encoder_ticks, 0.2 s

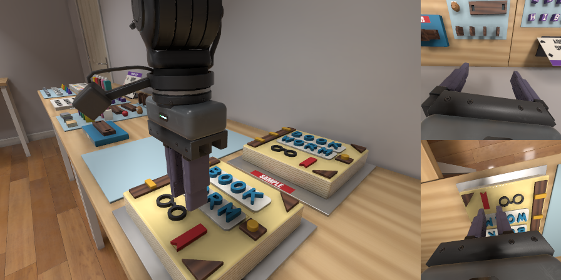R joints 57 102 -108 105 -39 -5 79, 179 -592 115, 0 0 -100, -17 99 0, 25. L joints -49 129 19 110 -48 12 138, 429 405 267, 0 0 -100, 0 100 0, 94. Torso joints 774. Base. Camera 89 -811 287, 45 80 -39, 87 -50 -1
2701,3212,814,3242,1602,1990,2948,25,1496,3513,2263,3302,1498,2181,3613,94,774,0,0,2048

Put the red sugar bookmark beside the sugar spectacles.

2716,3253,875,3315,1519,1971,2980,65,1496,3513,2263,3302,1498,2181,3613,94,774,0,0,2048
